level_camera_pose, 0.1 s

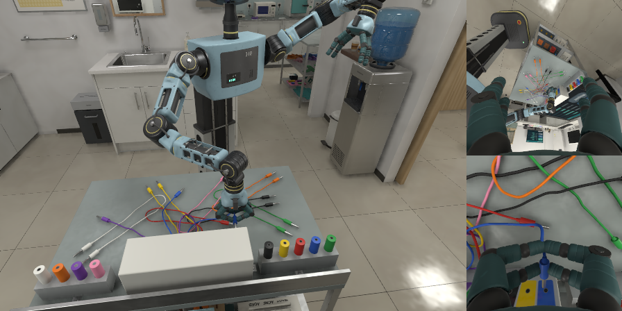R -1 678 597, 1 100 -5, 100 0 9, 0, tips 19 -5 106, 19 5 106, -19 11 107, -19 -11 107. L 409 248 976, -33 91 -23, 57 0 -82, 112, tips 19 66 131, 19 -66 131, -19 -66 131, -19 66 131. Base. Camera 734, 0 57 82, 100 1 0
R500670399501600495600500509000t500500500i500500500m500500500r500500500 L602562494467591477557500418112t500500500i500500500m500500500r500500500 B500500500

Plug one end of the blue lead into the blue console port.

R500672396501600494599500512000t500514487i500480478m500477476r500522477
